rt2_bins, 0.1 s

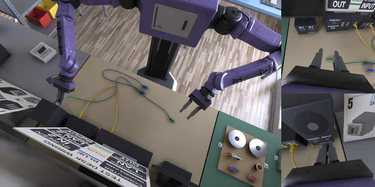R 602 -451 55, 73 -10 -67, -14 -99 0, 10. L 501 190 149, 67 -38 -64, -49 -87 0, 36. Base. Camera 777 -4 869, -39 -6 -92, -29 96 6

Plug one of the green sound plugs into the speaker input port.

0 129 128 128 128 128 128 255 128 128 128 128 128 128 158 128 128 128
